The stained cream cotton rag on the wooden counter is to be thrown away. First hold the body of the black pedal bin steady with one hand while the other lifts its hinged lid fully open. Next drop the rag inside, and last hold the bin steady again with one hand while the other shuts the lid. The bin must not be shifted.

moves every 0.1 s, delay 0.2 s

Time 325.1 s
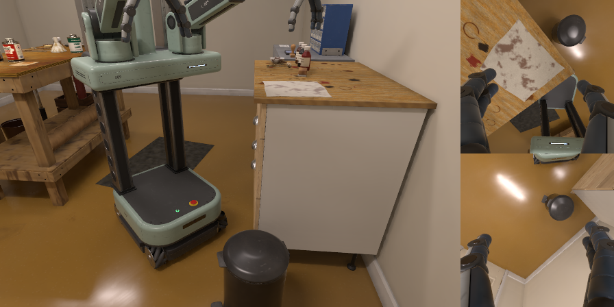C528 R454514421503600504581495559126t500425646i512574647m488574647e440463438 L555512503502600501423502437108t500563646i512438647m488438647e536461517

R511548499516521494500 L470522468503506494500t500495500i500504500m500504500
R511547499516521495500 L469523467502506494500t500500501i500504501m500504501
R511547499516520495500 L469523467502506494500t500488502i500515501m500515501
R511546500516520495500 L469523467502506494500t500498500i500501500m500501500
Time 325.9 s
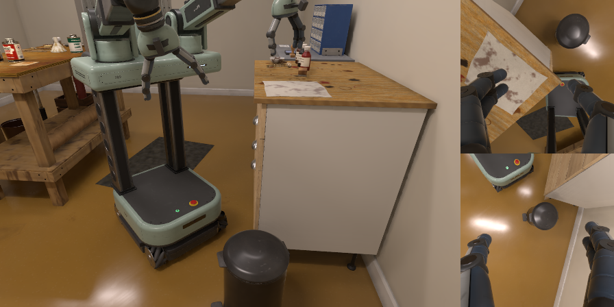C528 R462545421523592532595472512126t500425646i512574647m488574647e436492423 L537527483515599506416516448082t500550646i512451647m488451647e513474498

R510544501517520495500 L469523467502506494500
R509543501517520495500 L470523467502506494500
R510543501517520495500 L470523468502506495500i500499500m500499500
R509543501517520495500 L470524468503506495500
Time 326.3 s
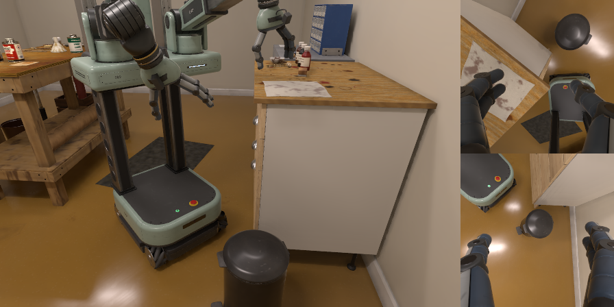C528 R465559422536583542593467486126t500425646i512574647m488574647e433509418 L527535472522597508414523454093t500556646i512446647m488446647e502482489

R509543501517520496500 L470523468503506494500
R509543501517520496500 L469523468503507494500
R510543502516520496500 L469523468503507494500
R510544502516520496500 L469524468502507494500
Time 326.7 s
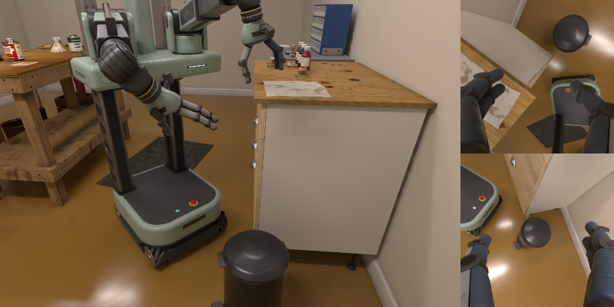C528 R468572422550572548586468459126t500425646i512574647m488574647e429526416 L518542462529595510413530461093t500556646i512446647m488446647e491489479

R509544502516520496500 L470524468502506494500
R509544502517520495500 L470524468502506494500
R509544502517520495500 L470523467503506495500
R510544502517520495500 L469523468503506495500
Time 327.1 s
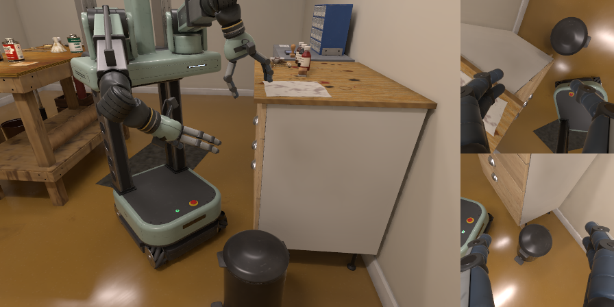C528 R472586423564561548573474437126t500425646i512574647m488574647e424543416 L508550452536593510413537468093t500556646i512446647m488446647e479496470

R510544502517520496500 L469523468503506494500
R510544502516520496500 L470523468502506494500
R510544502516520496500 L470523468502506494500
R510544502516520495500 L471522469502506495500
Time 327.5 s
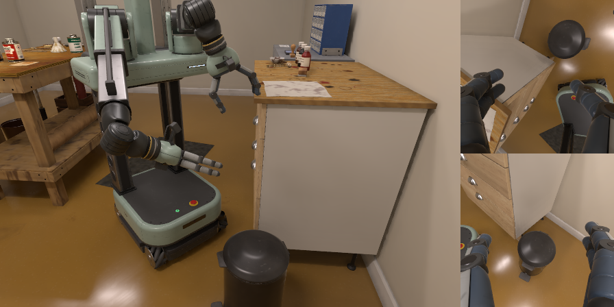C528 R475600423576549543556484418126t500425646i512574647m488574647e421562419 L498558441542590511414544475093t500556646i512446647m488446647e468504460

R510544503516520495500 L473521472502506495500
R508536502513517496500 L480516479502504496500
R505522502 L488509487
hold
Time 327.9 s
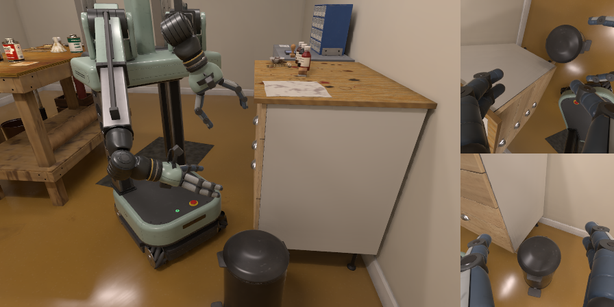C528 R479614423587537533536497407126t500425646i512574647m488574647e419579424 L490565432548587510415549481093t500556646i512446647m488446647e458511451

R501502501
hold
hold
L500499501
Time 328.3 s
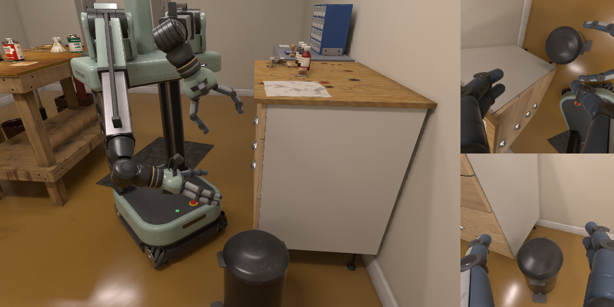C528 R479617423588536530532500405126t500425646i512574647m488574647e418582425 L489566431549587511415550482093t500556646i512446647m488446647e457513449

hold
hold
R501498501 L500498501
hold
hold
L501499501
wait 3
R500502500 L500502501
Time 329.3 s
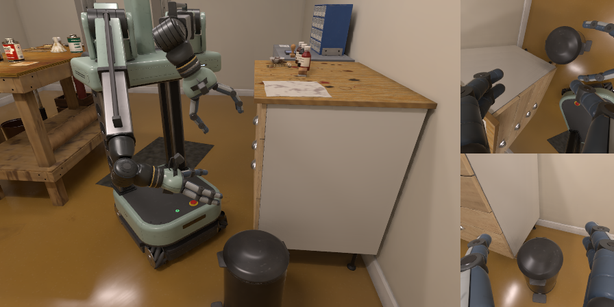C528 R480616423588536530532500405126t500425646i512574647m488574647e418582425 L489566431549587511415550482093t500556646i512446647m488446647e457512450

R500506500e499508500 L500506500e500507501
R500513500e500514500 L500513500e500514500
R500519500e499521500 L500519500e500520500
R500524501e500525500 L500524501e500525501
R500530501e500531500 L500530501e500530501
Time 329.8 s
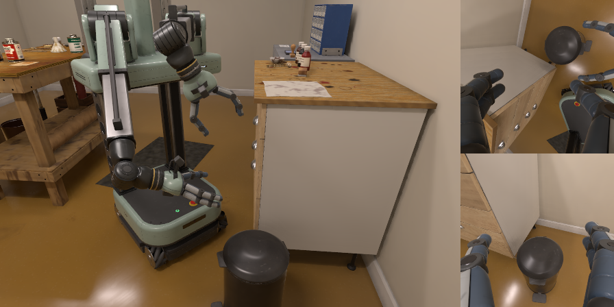C528 R480620423588536530532500405126t500425646i512574647m488574647e418585425 L489569431549587511415550482093t500556646i512446647m488446647e457516449

R500535501e500536500 L500535501e500535501
R500535500e500536499 L500535500e500535500
R500534500e500535499 L501534500e500534500
R500531500e500532500 L501531500e500532500
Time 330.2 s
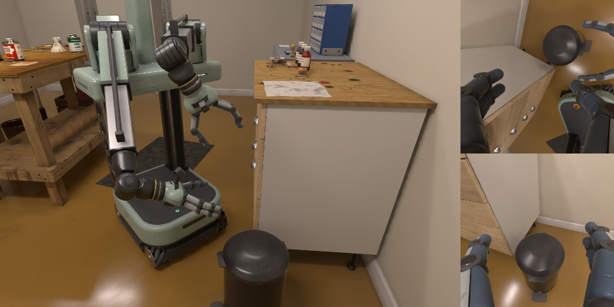C528 R479630424588536530532500405126t500425646i512574647m488574647e418596425 L489580431549587511415550482093t500556646i512446647m488446647e457526450

R500530500e500531500 L501530501e500530501
R500526500e500527500 L500526501e500527501
R501524500e501526501 L500524501e500525500
R501523501e500525500 L500524500e500525501
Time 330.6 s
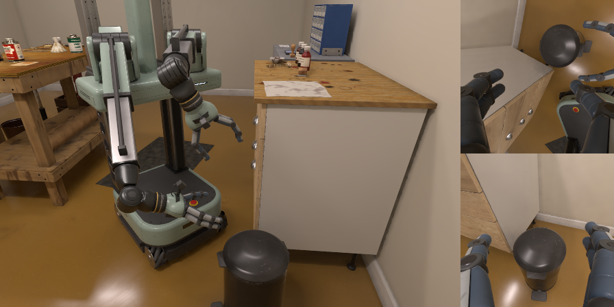C528 R479640423588536530532500405126t500425646i512574647m488574647e418606425 L489590431549586511415550482093t500556646i512446647m488446647e457536450

R501525501e500527500 L500526500e500527500
R500527501e500529500 L500527500e500529500
R500530500e500532500 L500530501e500531501
R500531500e500532500 L500530501e500531501
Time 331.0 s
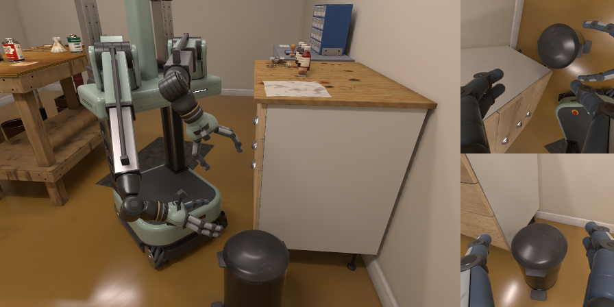C528 R480649424588536530532500405126t500425646i512574647m488574647e418614425 L489598431549587511415550482093t500556646i512446647m488446647e457545449

R500529500e500530500 L500528501e500529501
R500527500e500528500 L500527500e500527500
R500523500e500524500 L500523500e500524500
R500521500e500523500 L500522500e500523500
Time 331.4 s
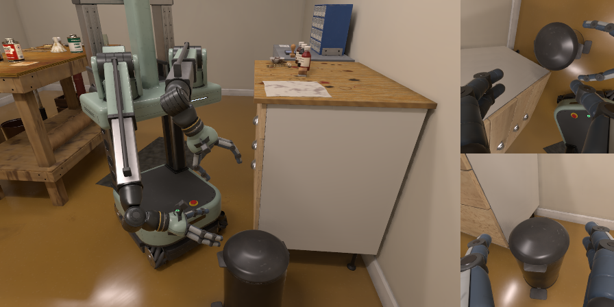C528 R480658423588536530532500405126t500425646i512574647m488574647e418624425 L489607431549587511415550482093t500556646i512446647m488446647e457554450

R500524500e500525500 L501524500e500525501
R500525501e500527500 L501525501e500526501
R500527501e500529500 L501527501e500528501
R500527501e500528500 L500527501e500528501
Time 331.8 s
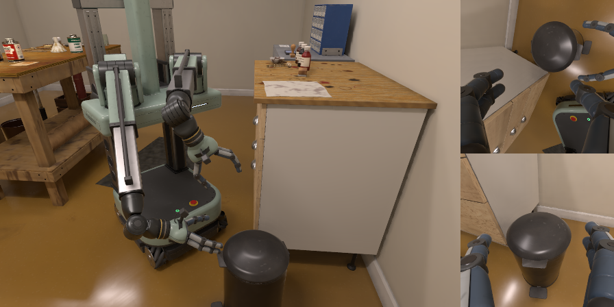C528 R479666423588536530532500405126t500425646i512574647m488574647e418631425 L489615431549587511415550482093t500556646i512446647m488446647e457562449

R500525500e500527500 L500525500e500527501
R500521500e500523500 L500521500e500522500
R500515500 L500515500
hold
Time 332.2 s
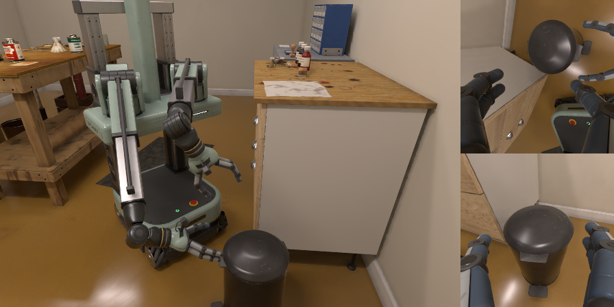C528 R479674424588536530532500405126t500425646i512574647m488574647e418640425 L489624431549587511415550482093t500556646i512446647m488446647e457570450

hold
hold
hold
hold
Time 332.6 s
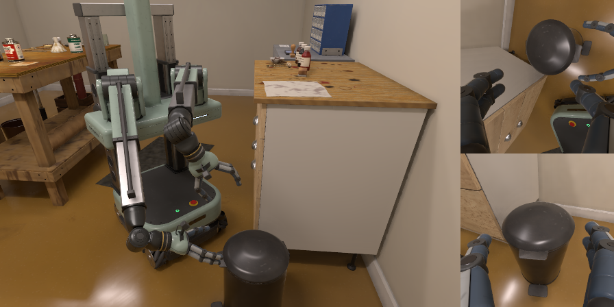C528 R479676424588536530532500405126t500425646i512574647m488574647e418642425 L489626431549587511415550482093t500556646i512446647m488446647e457573450

hold
R501502500e501503500 L500502500e501503500
R501506500e501507500 L500506500e501507500
R501511500e500513500 L500511500e500512501
R500517501e500518500 L500517501e500517500
R500523501e500524500 L500523501e500524501
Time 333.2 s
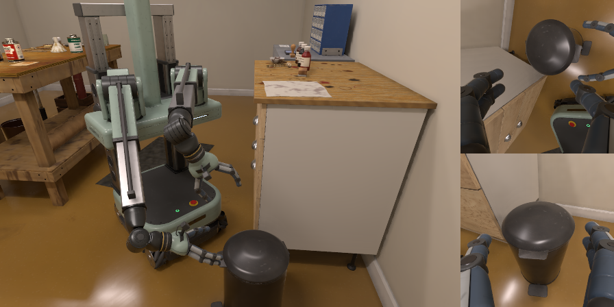C528 R480678423588536530532500405126t500425646i512574647m488574647e418644425 L489627431549587511415550482093t500556646i512446647m488446647e457574449

R500528500e500530500 L500528501e500529501
R500534500e500535499 L501534500e500534501
R500538500e500539499 L501539500e500538500
R500538500e500538499 L501538500e500538500
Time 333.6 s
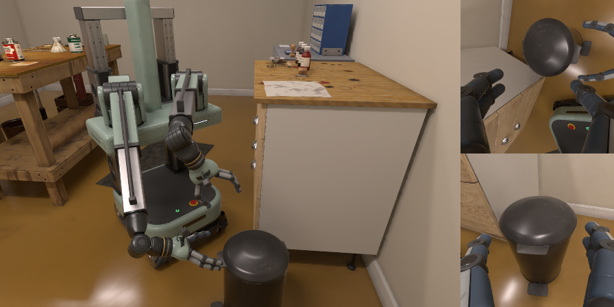C528 R480685424588536530532500405126t500425646i512574647m488574647e418652425 L489635431549587511415550482093t500556646i512446647m488446647e457583450

R500534500e500535500 L500534500e500535501
R500531500e500532500 L500530501e500531501
R500529500e500531500 L500529501e500530501
R500531500e500532500 L500531501e500532501
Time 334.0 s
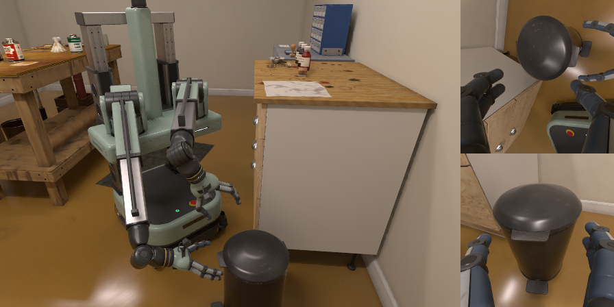C528 R480697423588536530532500405126t500425646i512574647m488574647e418664425 L489647431549586511415550482093t500556646i512446647m488446647e457595449

R500531500e500532500 L500531500e500532500
R500531501e500532500 L500531500e500532500
R500530501e500531500 L500530500e500531500
R500529500e500531500 L500530500e500530501
